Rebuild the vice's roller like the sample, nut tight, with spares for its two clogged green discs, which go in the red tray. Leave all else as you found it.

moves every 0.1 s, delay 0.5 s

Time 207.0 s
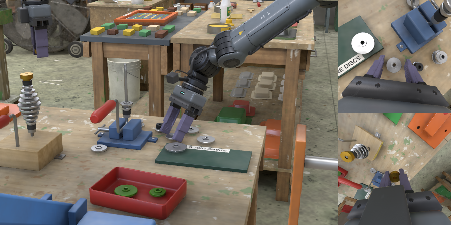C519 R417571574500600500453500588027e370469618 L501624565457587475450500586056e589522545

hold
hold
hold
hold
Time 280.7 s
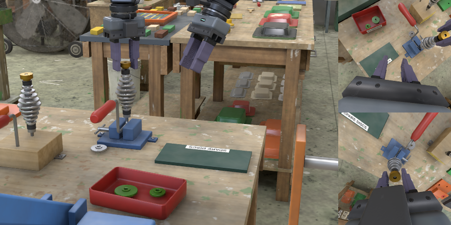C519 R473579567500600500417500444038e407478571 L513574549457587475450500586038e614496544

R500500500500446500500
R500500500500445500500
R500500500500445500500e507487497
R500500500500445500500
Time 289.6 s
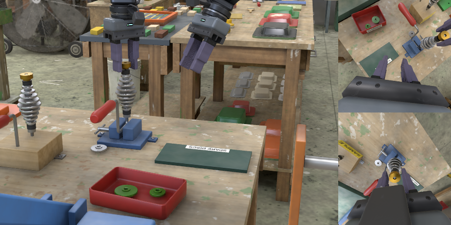C519 R473579567500600500571500570038e415463567 L513574549457587475450500586038e614496544

R500500500500445500500e500499500
R500500499500447500500e500502500
R500500500500455500500
R500500500500465500500
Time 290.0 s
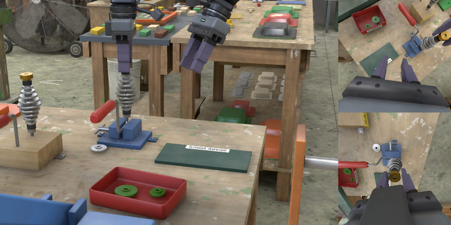C519 R473579567500600500496500600038e415463567 L513574549457587475450500586038e614496544

R500500501500481500500
hold
hold
R500500499500500500462
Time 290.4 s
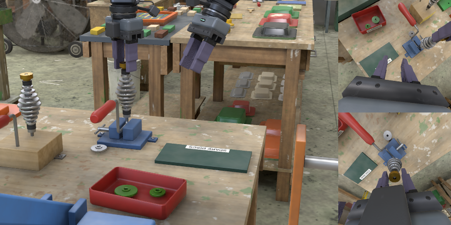C519 R473579567500600500425500566038e415463568 L513574549457587475450500587038e614496544

hold
hold
hold
hold
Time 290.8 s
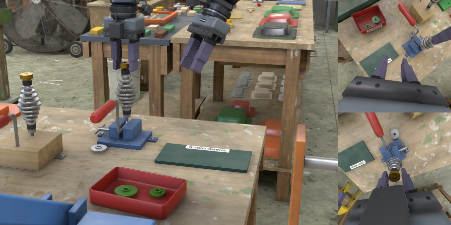C519 R473579567500600500411500546038e416461567 L513574549457587475450500586038e614496544

hold
hold
hold
hold
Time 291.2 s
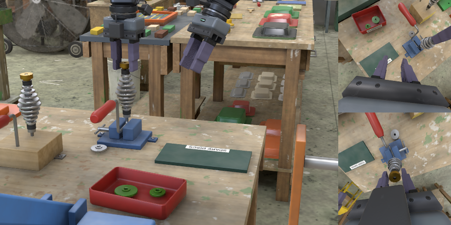C519 R473579567500600500411500546037e416461567 L513574549457587475450500586038e614496544

hold
R500500500500514500500
R500500500500529500500
R500500500500541500500
R500500500500549500500
R500500500500553500500
R500500500500555500500e494509502
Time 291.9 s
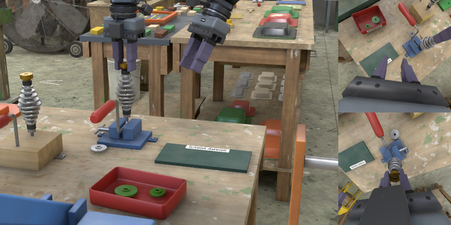C519 R473579567500600500411500546027e416461567 L513574549457587475450500586038e614496544

R500500500500555500500
R500500500500555500500
R500500500500555500500
R500500501500555500500e494510503 Le500500499
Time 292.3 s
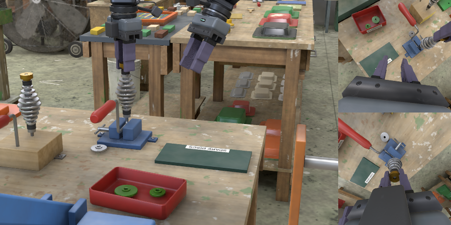C519 R473579567500600500451500587027e413465568 L513574549457587475450500586038e614496544

R500500501500555500500
R500500501500554500500
R500500501500554500500e494510503
R500500501500555500500
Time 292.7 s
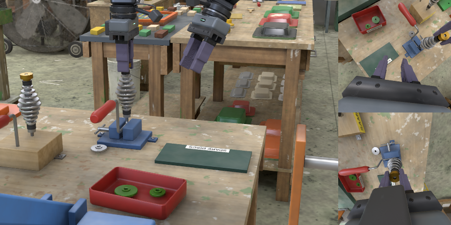C519 R473579567500600500532500595027e410470569 L513574549457587475450500586038e615496544

R500500501500555500500e497507502
R500500501500555500500
R500500501500555500500
R500500501500555500500e501501500
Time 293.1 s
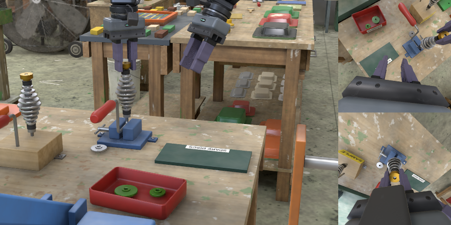C519 R473579567500600500592500540027e408475570 L513574549457587475450500586038e614496544

R500500501500555500500e503494498
R500500501500555500500
R500500501500555500500e500504501
R500500501500555500500e501496499
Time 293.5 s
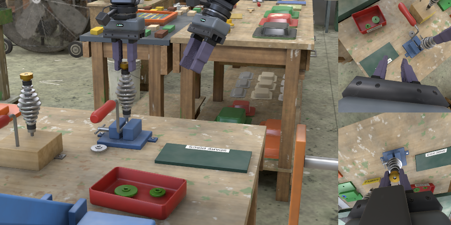C519 R473579567500600500591500458027e406479572 L513574549457587475450500586038e614496544

R500500500500554500500
R500500500500554500500e499507502
R500500500500555500500e501501500
R500500500500554500500e503494498
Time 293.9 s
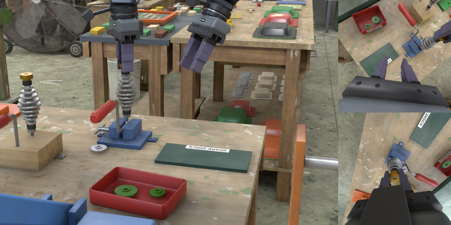C519 R473579567500600500530500405027e406480572 L513574549457587475450500586038e614496544

R500500500500546500500
R500500500500534500511
R500500500500519500500
hold
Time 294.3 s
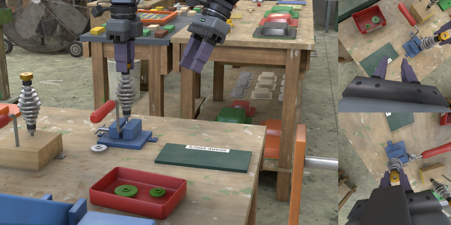C519 R473579567500600500450500414027e406481572 L513574549457587475450500587038e614496544

hold
R500500500500498500500
R500500500500486500500
R500500500500473500500e504491497
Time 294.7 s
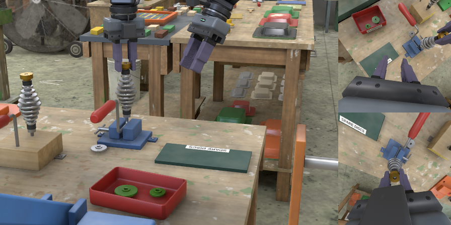C519 R473579567500600500406500465027e406481572 L513574549457587475450500586038e614496544

R500500500500460500500
R500499500500450500500
R500500500500446500500
R500500500500445500500e506489496 Le501500500
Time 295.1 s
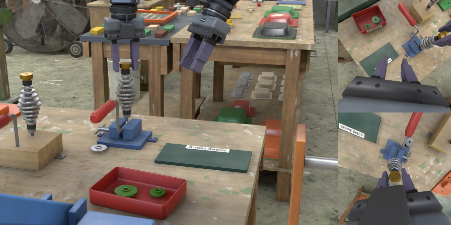C519 R473579567500600500405500469038e406481572 L513574549457587475450500586038e614496544

R500500500500445500500
R500500500500445500500
R500500500500446500500e506490497
R500500500500445500500
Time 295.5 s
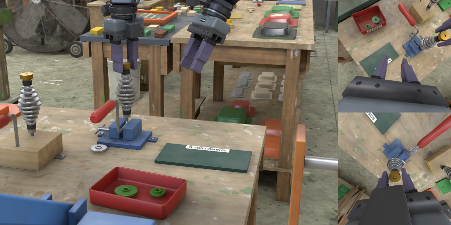C519 R473579567500600500437500422038e407478571 L513574549457587475450500586038e614496544

R500499500500445500500e507488497
R500499500500445500500
R500500500500446500500e508488497
R500501500500446500500
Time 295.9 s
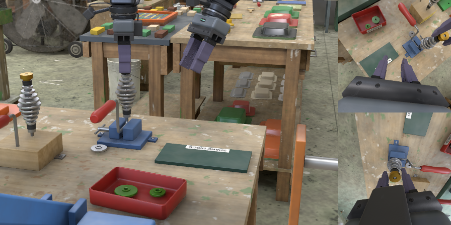C519 R473579567500600500516500401038e409473570 L513574549457587475450500586038e614496544

R500500500500445500500
R500500500500445500500e507488498
R500500500500445500500e500498500
R500499500500445500500
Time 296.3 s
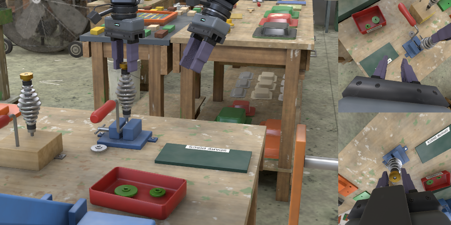C519 R473579567500600500584500446038e412468569 L513574549457587475450500586038e614496544

R500500501500446500500
R500500500500445500500e500500500
R500500500500445500500
R500500500500445500500e500498500
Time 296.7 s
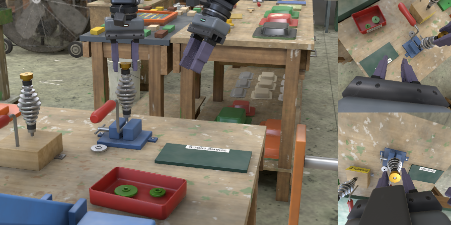C519 R473579567500600500597500525038e415463567 L513574549457587475450500586038e614496544

R500500500500445500500e497504501
R500500500501446500500
R500500500501445500500e500499500
R500500499500446500500e500501500
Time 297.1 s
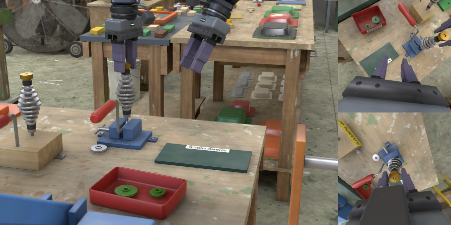C519 R473579567500600500546500589038e415463567 L513574549457587475450500586038e614496544

R500500500500456500500
R500500500500466500500
R500500500500481500500
R500500500500494500500
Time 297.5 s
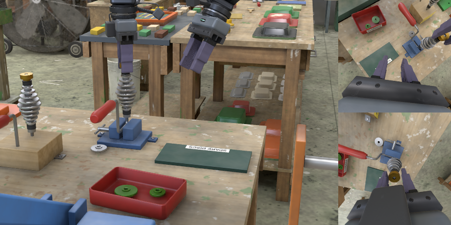C519 R473579567500600500465500594038e415463568 L513574549457587475450500586038e614496544

hold
R500500500500500500462
hold
hold
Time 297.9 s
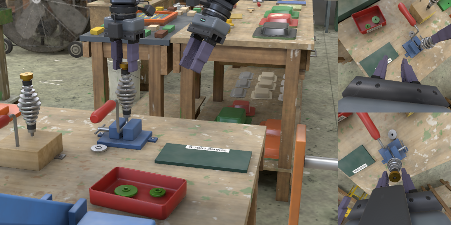C519 R473579567500600500414500551038e416462567 L513574549457587475450500586038e614496544

hold
hold
hold
hold
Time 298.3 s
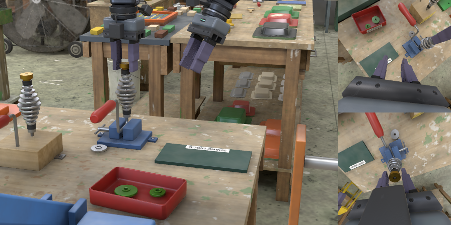C519 R473579567500600500411500546038e416462567 L513574549457587475450500586038e614496544

hold
R500500500500514500500
R500500500500529500500
R500500500500541500500
R500500500500550500500
R500500500500554500500
R500500500500555500500e495511502
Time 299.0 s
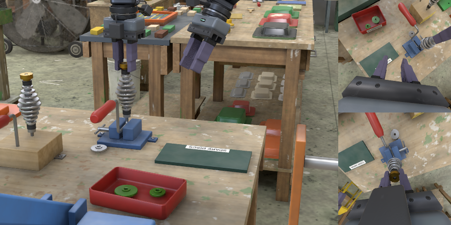C519 R473579567500600500411500546027e416462567 L513574549457587475450500586038e614496544

R500500500500554500500
R500500500500555500500
R500500500500555500500
R500500501500555500500e496509501
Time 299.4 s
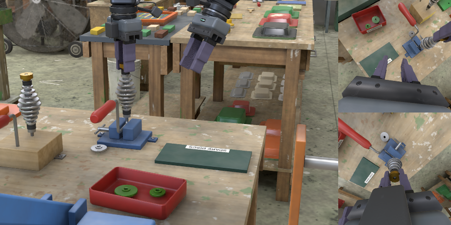C519 R473579567500600500452500588027e413466568 L513574549457587475450500586038e614496544

R500500501500555500500
R500500501500555500500
R500500501500555500500
R500500501500554500500e497508502
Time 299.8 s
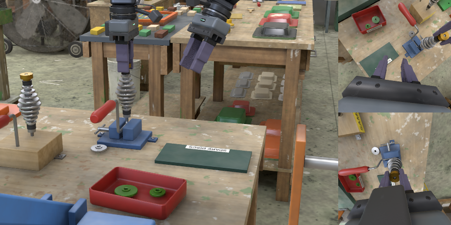C519 R473579567500600500533500595027e410471569 L513574549457587475450500586038e614496544

R500500501500554500500
R500500501500555500500
R500500501500555500500
R500500501500555500500e502498499
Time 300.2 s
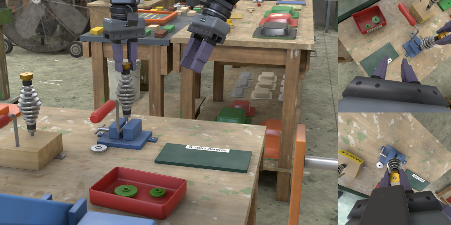C519 R473579567500600500592500539027e408476571 L513574549457587475450500586038e614496544

R500500501500555500500e502494498
R500500501500555500500
R500500501500555500500e500500500
R500500501500555500500e503494498
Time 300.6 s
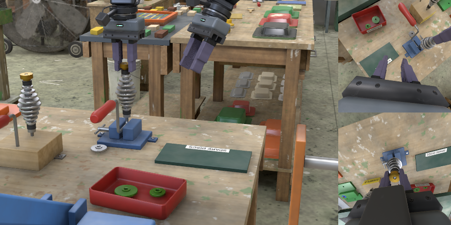C519 R473579567500600500591500458027e406480572 L513574549457587475450500586038e614496544

R500500501500554500500
R500500500500554500500e497506502
R500500500500555500500e501497499
R500500500500554500500e503494498
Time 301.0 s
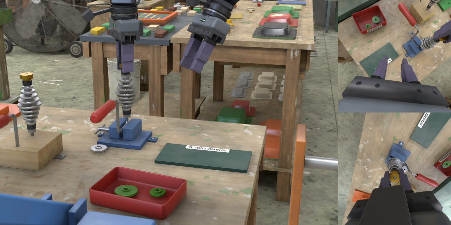C519 R472579567500600500530500405027e406481572 L513574549457587475450500586038e614496544

R500500500500545500500
R500500500500534500511
R500500500500519500500
hold
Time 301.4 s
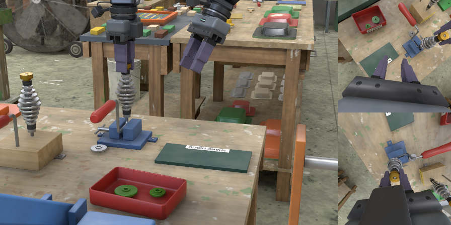C519 R472579567500600500450500414027e406481572 L513574549457587475450500586038e614496544

R500500500500501500500
hold
hold
R500500500500497500500
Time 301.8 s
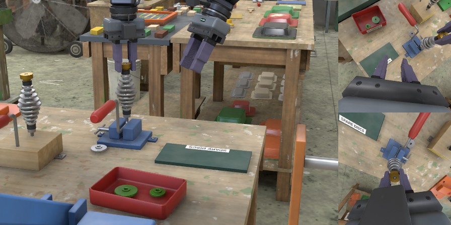C519 R473579567500600500406500465027e406481572 L513574549457587475450500586038e614496544

R500500500500486500500
R500500500500473500500
R500500500500460500500e504490497
R500500500500450500500
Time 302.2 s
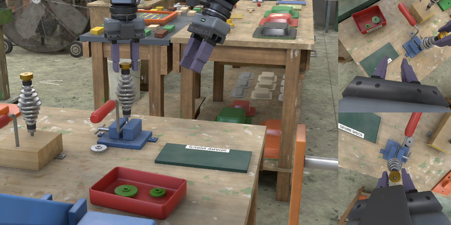C519 R473579567500600500405500470038e406482572 L513574549457587475450500586038e614496544

R500500500500446500500
R500500500500446500500
R500499500500445500500e505488497
R500499500500445500500
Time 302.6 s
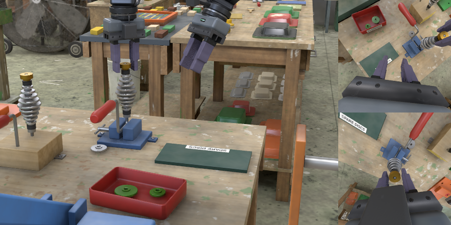C519 R472580567500600500413500451038e406481572 L513574549457587475450500586038e614496544

R500500500500446500500e505488497
R500500500500446500500
R500500500500445500500
R500500500500445500500e507488497
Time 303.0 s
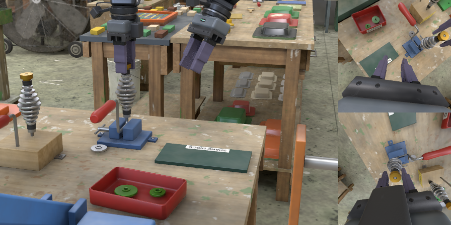C519 R473580567500600500474500403038e408477571 L513574549457587475450500586038e614496544

R500500500500445500500
R500500500500445500500
R500500500500445500500e506489498
R500500500500445500500
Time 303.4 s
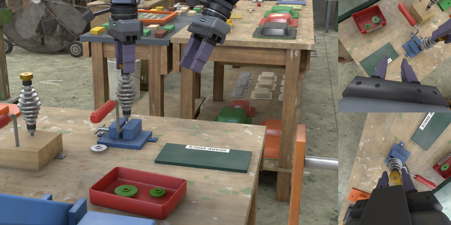C519 R473579567500600500554500416038e410471569 L513574549457587475450500586038e614496544

R500500500500446500500e504495499
R500500500500446500500e500499500
R500499500500445500500
R500500500500445500500e497502501
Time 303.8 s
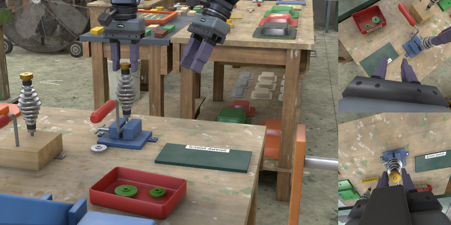C519 R473580567500600500599500484038e413467568 L513574549457587475450500586038e614496544

R500500500500445500500
R500500500500445500500
R500499499500445500500e500499500
R500500500501446500500
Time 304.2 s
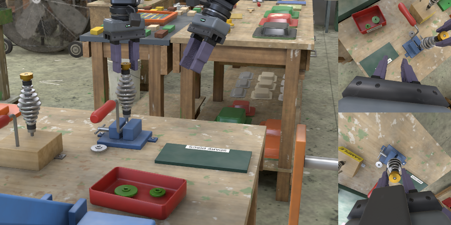C519 R473580567500600500578500562038e415464568 L513574549457587475450500587038e614496544

R500501501500446500500e500500500
R500500500500447500500e497504501
R500500501500455500500
R500500500500466500500
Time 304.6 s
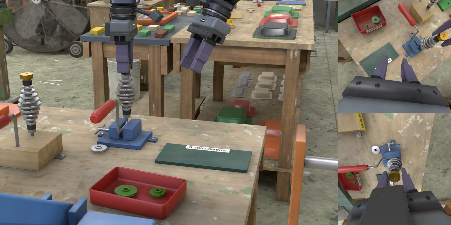C519 R473579567500600500506500600038e415463567 L513574549457587475450500586038e614496544

R500500499500481500500
hold
R500500500500499500500
R500500500500500500462
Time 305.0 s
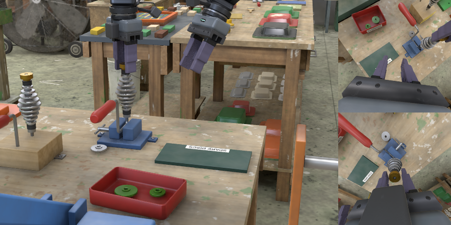C519 R473579567500600500431500572038e415464568 L513574549457587475450500586038e614496544

hold
hold
hold
hold
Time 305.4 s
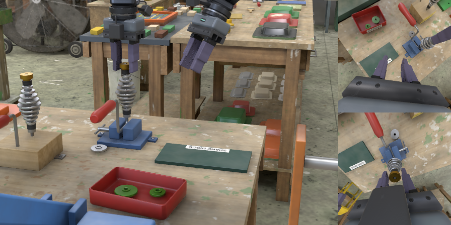C519 R473580567500600500411500546038e415463567 L513574549457587475450500586038e614496544

hold
hold
hold
R500500500500511500500
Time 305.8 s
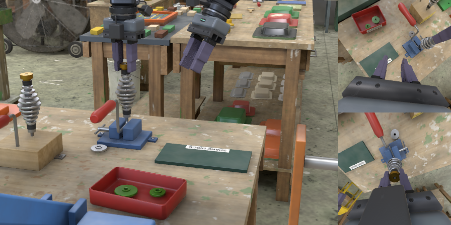C519 R473580567500600500411500546027e415463567 L513574549457587475450500586038e614496544

R500500500500524500500
R500500500500537500500
R500500500500547500500
R500500500500552500500
R500500500500553500500e494509502
R500500500500553500500
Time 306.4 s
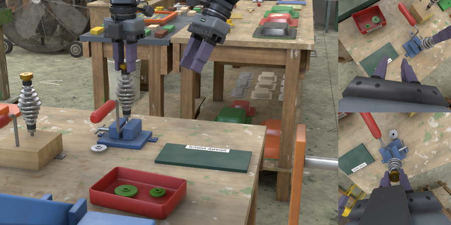C519 R473580567500600500417500556027e415463568 L513574549457587475450500586038e614496544

R500500500500553500500
R500500500500553500500
R500500500500553500500
R500500501500553500500e496509502
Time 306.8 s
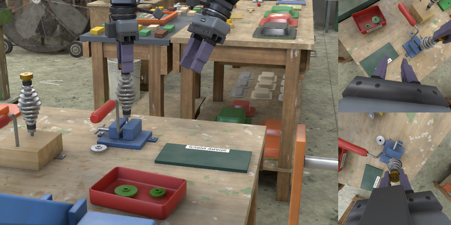C519 R473580567500600500475500597027e412468569 L513574549457587475450500587038e614496544

R500500501500552500500
R500500501500553500500
R500500501500553500500
R500500501500553500500e497507502
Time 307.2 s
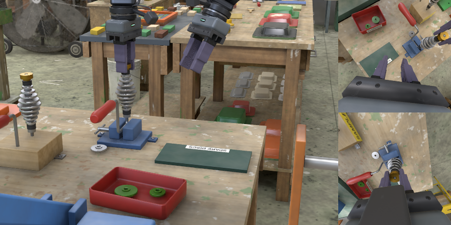C519 R473580567500600500553500585027e409473570 L513574549457587475450500586038e614496544

R500500501500553500500
R500500501500552500500
R500500501500553500500e501501500
R500500501500553500500e502494498
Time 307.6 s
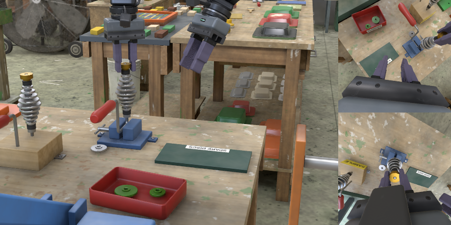C519 R473580567500600500598500521027e407477571 L513574549457587475450500586038e614496544

R500500501500553500500
R500500501500552500500
R500500501500553500500e501496499
R500500500500553500500
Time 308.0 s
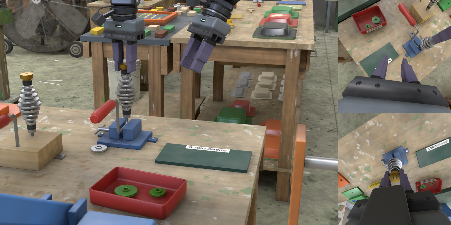C519 R473580567500600500583500444027e406481572 L513574549457587475450500586038e614496544

R500500500500551500500e498502501
R500500500500542500500
R500500500500530500500
R500500500500518500500
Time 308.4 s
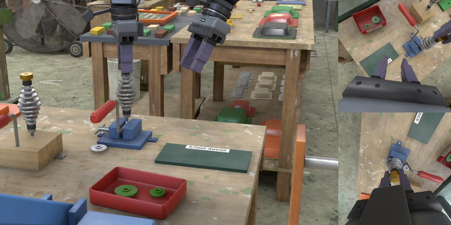C519 R473580567500600500517500401027e406482572 L513574549457587475450500586038e614496544

R500500501500508500500
hold
hold
R500500500500501500522
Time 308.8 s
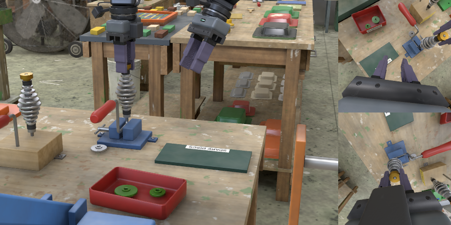C519 R473580567500600500453500412028e406482572 L513574549457587475450500586038e614496544

hold
hold
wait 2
R500500500500501500500
R500499500e501496499
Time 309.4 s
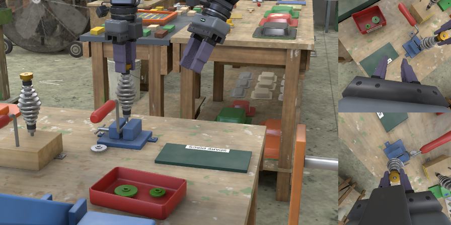C519 R473580567500600500444500417028e405483572 L513574549457587475450500586038e614496544

R500490500e503484497
R500479500e502474497
R500467500e501466499
R500461500e501458501
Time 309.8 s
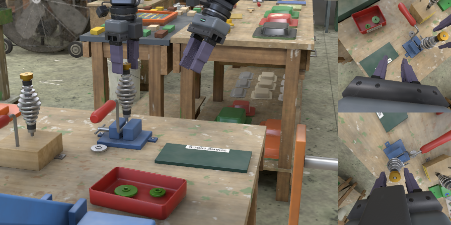C519 R473580567500600500443500418050e405483572 L513574549457587475450500586038e614496544

R500468500e501464502
R500480500
R501491500
R500498500
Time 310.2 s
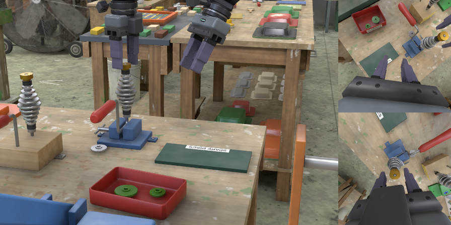C519 R473575567500600500443500418050e406476572 L513574549457587475450500586038e614496544

hold
hold
R500500500
hold
